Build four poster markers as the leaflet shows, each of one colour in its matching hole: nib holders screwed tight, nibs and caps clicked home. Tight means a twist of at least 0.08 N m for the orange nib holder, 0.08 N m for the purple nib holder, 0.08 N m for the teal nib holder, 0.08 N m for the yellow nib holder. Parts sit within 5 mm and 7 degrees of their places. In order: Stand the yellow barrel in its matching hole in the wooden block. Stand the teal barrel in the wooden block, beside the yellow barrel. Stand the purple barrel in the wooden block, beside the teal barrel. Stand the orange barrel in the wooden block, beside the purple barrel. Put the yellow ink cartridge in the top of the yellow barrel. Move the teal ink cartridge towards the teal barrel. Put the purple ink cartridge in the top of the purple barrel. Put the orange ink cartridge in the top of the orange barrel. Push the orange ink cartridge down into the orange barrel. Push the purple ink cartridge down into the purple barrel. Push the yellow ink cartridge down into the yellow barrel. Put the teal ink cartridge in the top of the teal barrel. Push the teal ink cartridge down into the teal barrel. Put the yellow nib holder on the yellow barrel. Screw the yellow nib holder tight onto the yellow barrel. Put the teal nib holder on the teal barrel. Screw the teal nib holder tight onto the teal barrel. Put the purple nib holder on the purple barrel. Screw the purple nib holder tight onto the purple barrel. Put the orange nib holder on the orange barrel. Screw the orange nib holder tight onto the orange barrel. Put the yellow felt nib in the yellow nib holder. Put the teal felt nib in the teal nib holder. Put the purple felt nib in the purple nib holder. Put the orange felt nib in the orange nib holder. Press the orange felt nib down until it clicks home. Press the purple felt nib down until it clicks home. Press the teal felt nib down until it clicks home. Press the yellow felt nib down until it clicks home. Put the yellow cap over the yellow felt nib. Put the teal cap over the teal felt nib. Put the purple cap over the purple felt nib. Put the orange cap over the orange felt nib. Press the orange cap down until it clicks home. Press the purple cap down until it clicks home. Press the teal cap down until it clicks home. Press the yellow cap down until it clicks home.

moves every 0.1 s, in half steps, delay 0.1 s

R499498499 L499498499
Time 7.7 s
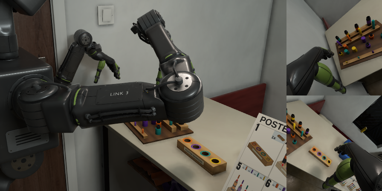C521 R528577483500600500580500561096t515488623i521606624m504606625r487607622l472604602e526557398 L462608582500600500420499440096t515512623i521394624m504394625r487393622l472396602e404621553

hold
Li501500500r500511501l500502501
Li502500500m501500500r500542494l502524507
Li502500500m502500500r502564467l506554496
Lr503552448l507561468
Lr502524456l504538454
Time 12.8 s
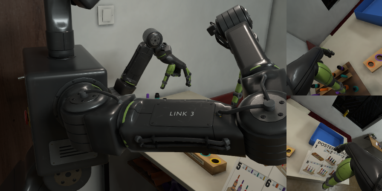C521 R576570431500600500592500539096t515488623i524605624m506606625r490540566l479539559e553549349 L538600543500600500407500462096t515512623i523394624m506394625r490460567l479461559e474613529

E562500
E585500
E590500
E573500
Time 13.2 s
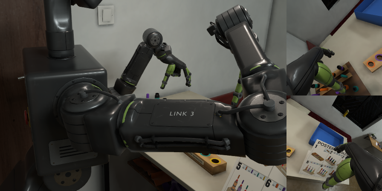C521 R577570431500600500592500539096t515488623i524605624m506606625r490540566l479539559e553549349 L538600543499600500407499462096t515512623i523394624m506394625r490460567l479461559e474613529

hold
hold
hold
hold
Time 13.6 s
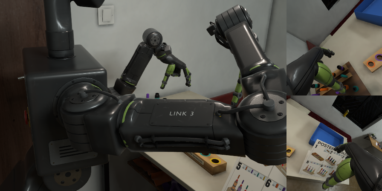C521 R576570431500600500592500539096t515488623i524605624m506606625r490540566l479539559e553549349 L538600543499600500407499462096t515512623i523394624m506394625r490460567l479461559e474613529

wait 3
L499498498
L503496498502502499500
L512492497504506499500e501490509
L521488495507512500500e499480520
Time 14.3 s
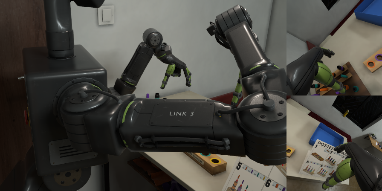C521 R576570431500600500592500539096t515488623i524605624m506606625r490540566l479539559e553549349 L539600543500600501407500463096t515512623i523394624m506394625r490460567l479461559e474612530

L528486495510516500500e498474526
L533486495512520499500e497468531
L537488494512522499500e493462536
L538492496513524501500e490456538
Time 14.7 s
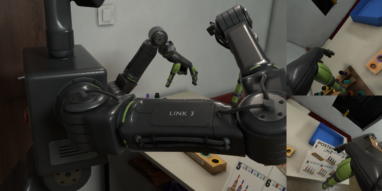C521 R576570431500600500592500539096t515488623i524605624m506606625r490540566l479539559e553550349 L546598543500600509403502476096t515512623i523394624m506394625r490460567l479461559e474605537

L536498500511522502500e487450541
L533506506508520504500e482446544
L526514516506518505500e476442543
L517520529503514505500e470440542
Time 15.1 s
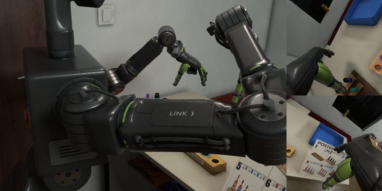C521 R576570431500600500592500539096t515488623i524605624m506606625r490540566l479539559e553549349 L553599544498599516400499492096t515512623i523394624m506394625r490460567l479461559e470594546

L508526543499508506500e464440539
L495530557496502505500e462442536
R499498498 L484530572493494505500e452444533
L473530584491488501500e450446529
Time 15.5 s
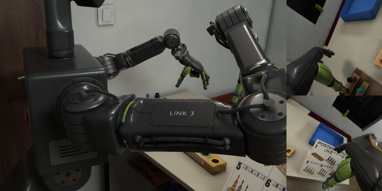C521 R576570431500600500592500539096t515488623i524605624m506606625r490540566l479539559e553549349 L554605554494599515400494496096t515512623i523394624m506394625r490460567l479461559e462581553

L464526592492484498500e449448525
L456522595491480497500e447456519
L452518596491478494500e450460515
L447516592491476494500e452466511
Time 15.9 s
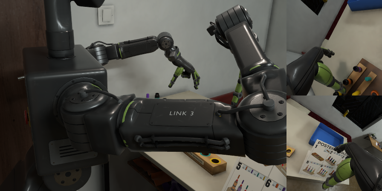C521 R577570431500600500592500539096t515488623i524605624m506606625r490540566l479539559e553549349 L546611574493599507402494483096t515512623i523394624m506394625r490460567l479461559e450571558

L445512586493476493500e457476508
L450508575494478492500e462482504
L455506562497480492500e468488503
L462504548498484494500e478490503
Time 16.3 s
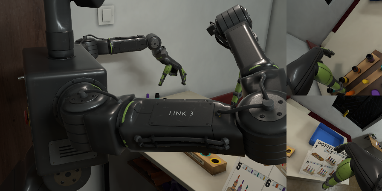C521 R576570431500600500592500539096t515488623i524605624m506606625r490540566l479539559e553549349 L535614592498600501406498467096t515512623i523394624m506394625r490460567l479461559e441567559

L472502534498490497500e487490502
L485498517499494498500
hold
L498498497
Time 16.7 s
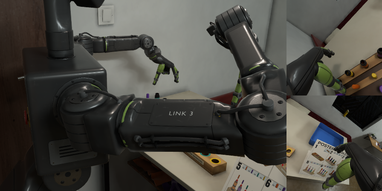C521 R576570431500600500592500539096t515488623i524605624m506606625r490540566l479539559e553550349 L531615599500600499408500460096t515512623i523394624m506394625r490460567l479461559e439565559

hold
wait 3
L499494496
L498494494
hold
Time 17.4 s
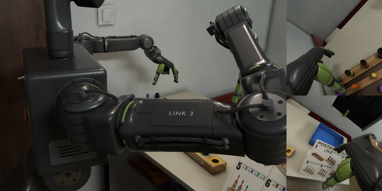C521 R576570431500600500592500539096t515488623i524605624m506606625r490540566l479539559e553550349 L531615598500600500408500460096t515512623i523394624m506394625r490460567l479461559e439565559

hold
L499496498
hold
L499504498502506499500t500489501i500515501m500512500
L498520497502516499500
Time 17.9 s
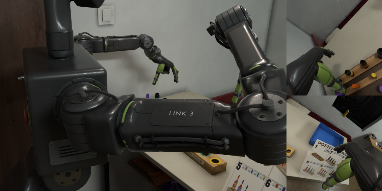C521 R576570431500600500592500539096t515488623i524605624m506606625r490540566l479539559e553550349 L531615598500600500408500462096t515510624i523398625m506396625r490460567l479461559e439565559

L496534498500526500500t500487501i501513500m500512500
L499540498500532500500t500488500i501511500m500512500
L499542498500532500500t500487500i500512500m500512500
L499542498500532500500t500488500i500512500m500512500
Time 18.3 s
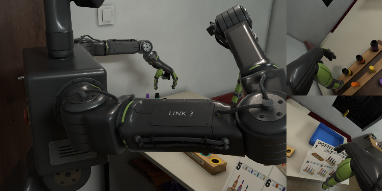C521 R576570431500600500592500539096t515488623i524605624m506606625r490540566l479539559e553550349 L530624598500600500402500482063t515493624i524417626m506414625r490460567l479461559e441569559

L499538498501528502500t500489500i500511500m500512500
L499534496501522502500t500490500i500505500m500511500
L499524496502514499500t500492500i500504500m500505500
Lt500497500m500503500
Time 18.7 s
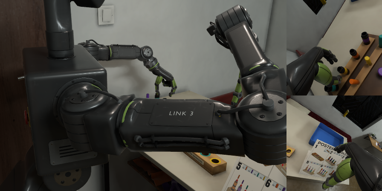C521 R577570431500600500592500539096t515488623i524605624m506606625r490540566l479539559e553550349 L530632598500600500400500499039t515481624i524426625m506426625r490460567l479461559e445573558

Lt500501500
L499496498t500494499i499505499m500505499r500500498l500500499
Lt500499500i500501500m501501500r500500499l500499500
R493502500501500504500t500511501i500485501m500488500 Lt500499500i500499500
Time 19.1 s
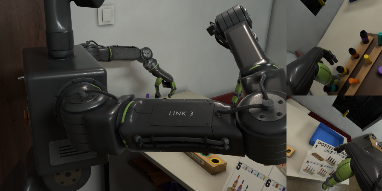C521 R576570431500600500592500539096t515488623i524605624m506606625r490540566l479539559e553550349 L530632598500600500400500499032t515477624i523430625m506430625r490460565l479461559e445573558

R479510502502502513500 L498498497498500501500m500498500l500500501
R467518505501504523500t500513501i500487500m500488500
R461524507503504532500t500512500i500490500m500488500
R460526505503504537500t500513500i500488500m500488500
